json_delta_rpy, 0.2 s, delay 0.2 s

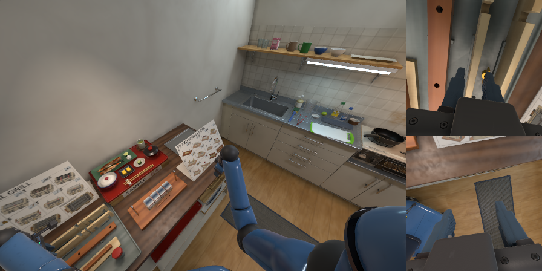R 550 -179 1070, 30 2 -95, 63 -76 18, 64. L 340 657 911, 0 0 -100, 75 67 0, 30. Base. Head -9 41. Camera 114 -13 1721, 75 -12 -65, -15 -99 0

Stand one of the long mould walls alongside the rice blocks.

{"left": {"position": {"x": 0.1, "y": -2.1, "z": -14.4}, "rotation": {"roll": 0.1, "pitch": 0.5, "yaw": 0.0}}}
